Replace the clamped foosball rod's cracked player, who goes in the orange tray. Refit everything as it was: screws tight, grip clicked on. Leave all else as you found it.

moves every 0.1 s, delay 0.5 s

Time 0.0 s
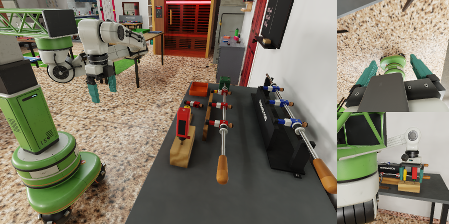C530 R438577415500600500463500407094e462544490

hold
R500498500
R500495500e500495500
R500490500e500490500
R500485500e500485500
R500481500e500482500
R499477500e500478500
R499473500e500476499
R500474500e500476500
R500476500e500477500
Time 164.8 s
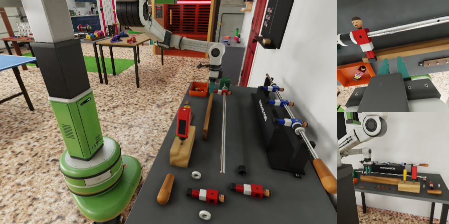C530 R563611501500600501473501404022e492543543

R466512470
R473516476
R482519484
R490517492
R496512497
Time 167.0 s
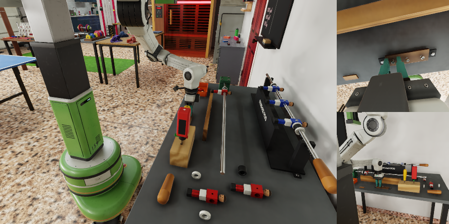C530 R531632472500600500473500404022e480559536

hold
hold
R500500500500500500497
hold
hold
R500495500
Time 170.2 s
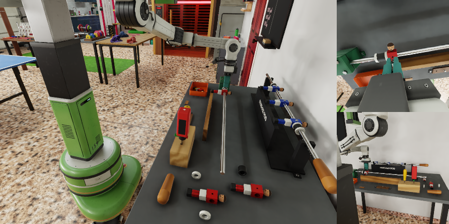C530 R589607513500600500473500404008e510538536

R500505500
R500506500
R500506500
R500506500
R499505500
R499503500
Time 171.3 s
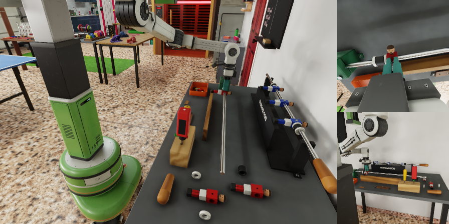C530 R589612513500600500473500404008e510541535

hold
hold
hold
hold
hold
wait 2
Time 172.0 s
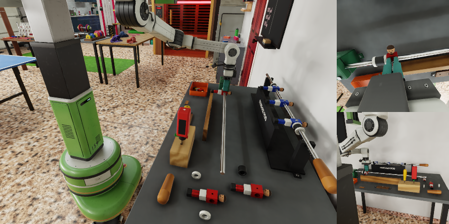C530 R589613513500600500473500404008e510541535

R500495502500500500531e500494503
R500490500
R496485490
R492484478500500499500
R487488465
R484494455
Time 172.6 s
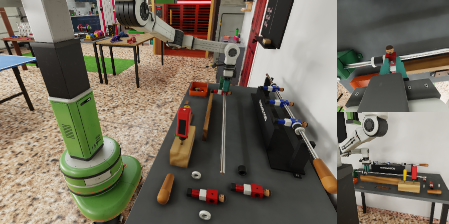C530 R589613512499600500472499404019e510541535

R482498449500500500500e504505495
R481498448e506505494
R481497448500500499500e508507491
R481498447e510509488
R481498447e513508486
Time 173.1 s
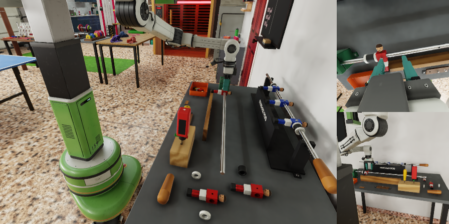C530 R585606502501600500473500404050e509539537

R481498448499500500500e515509484
R481497448e517509481
R481497447e519509478
R481497448500500499500e521509475
R481498448e521510472
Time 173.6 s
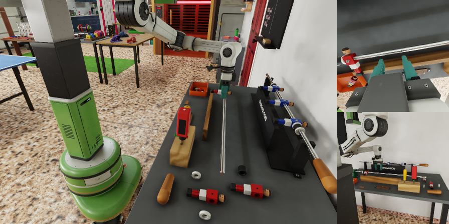C530 R574605474502600500473500404050e513543532

R481498448e521510469
R481497448499500499500e521508466
R480498447
R481498448
R481498448
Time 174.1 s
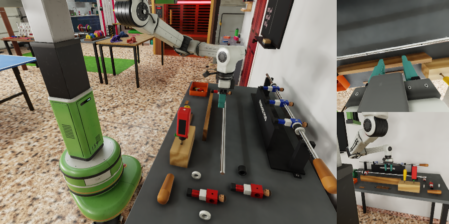C530 R564604446503600500473500404050e522548521

R481497448500500499500e519504455
R481497448e517502453
R481498448e514502451
R481498448499501499500e511502450
R481498448e508501449
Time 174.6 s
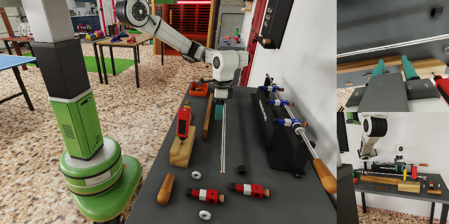C530 R554603418504600499473500404050e534553502

R481497448499500499500e505499448
R481498448e503497448
R481498448e500496448
R481500448499500499500e497495448
R481506449
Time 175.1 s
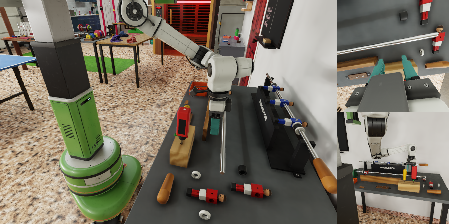C530 R544602391505600499472500404050e542554476

R482515452
R485528460
R489539470499500499500
R494542482e486511484
R497538491
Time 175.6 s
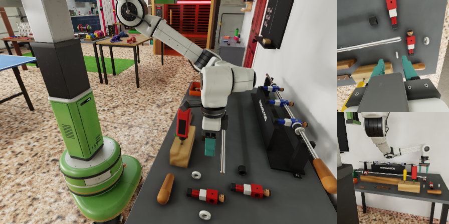C530 R534601363506600498473500404050e543552448

R500527498
R500517500
hold
R500502500
hold
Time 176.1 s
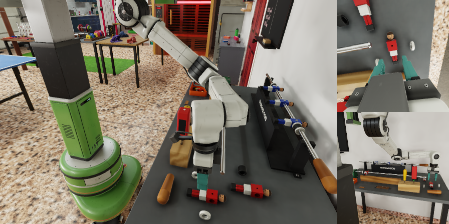C530 R527618346507600498473500404050e535556430

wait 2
Re507489497
Re514477494
Re515473492
Re513473491
Re512472490
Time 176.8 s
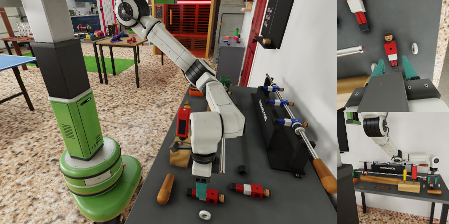C530 R527625346507600498473500404050e532559429

Re510472489
Re508472488
Re506474488
hold
hold
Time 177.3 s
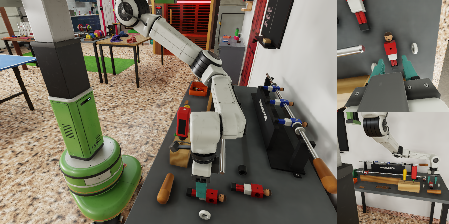C530 R527625346508600498473500404050e538548427

hold
R500500500
R500504500
R499509500
R499516501e495507495
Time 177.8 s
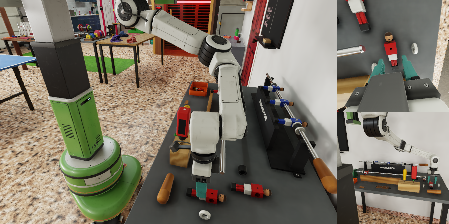C530 R527625346508600498473500404050e542535421

R500519501
R500517500
R500512500
R499506500
hold
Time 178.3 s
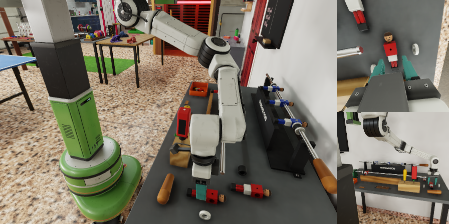C530 R527629346507600498473500404050e541537421

hold
R500500500500500500470
hold
hold
R500499500
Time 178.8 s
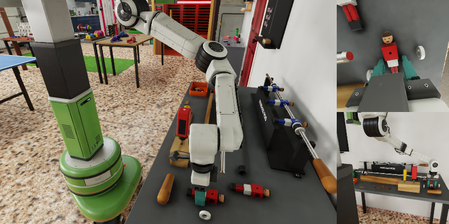C530 R527634346507600498473500404050e539540420

hold
hold
hold
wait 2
R500500500500500500493
R500500500500500500504
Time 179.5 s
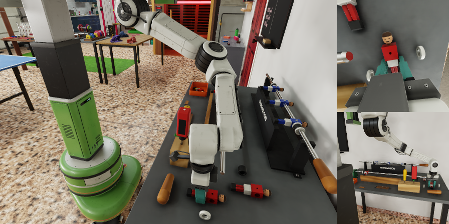C530 R527634346507600498473500404030e539541420

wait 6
R500496500
R500491500
R503484502501500503500
R505479503502500506500
R509476505503500509500
R510476506504500512500e507492508
R511477507503500512500
R509480506502500510500
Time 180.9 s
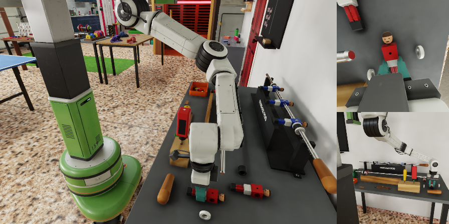C530 R527633346507600498473500404026e540540421

R507486504502500507500
R504492502502500504500
hold
R500499500
hold
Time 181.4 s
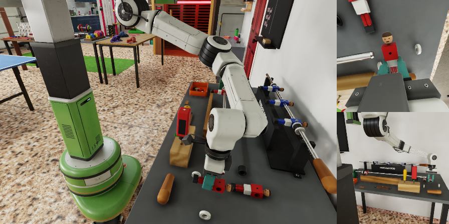C530 R532620349489599503473500404026e544536426

hold
R501499503
R502499506
R502500508
R502500508
R502500507
R501499505
